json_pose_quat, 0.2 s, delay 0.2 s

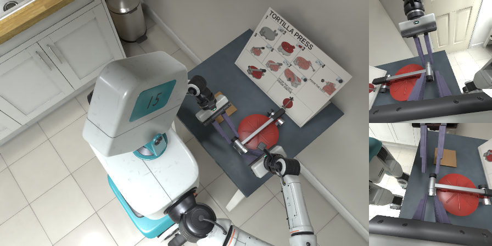R 383 -141 59, 0 53 -85, 100 1 0, 22. L 369 -53 91, 10 -76 -64, -99 -3 -11, 31. Base. Camera 17 -288 1241, 19 32 -93, 80 -60 -4
{"right": {"position": [0.383, -0.141, 0.059], "rotation": [0.194, -0.675, -0.685, -0.194], "gripper": 0.022}, "left": {"position": [0.369, -0.053, 0.091], "rotation": [0.257, 0.633, -0.647, 0.338], "gripper": 0.031}, "base": [0.000, 0.000, 0.000]}

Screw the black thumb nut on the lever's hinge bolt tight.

{"right": {"position": [0.383, -0.140, 0.059], "gripper": 0.000}, "left": {"position": [0.379, -0.050, 0.064], "rotation": [0.278, 0.641, -0.638, 0.323]}}
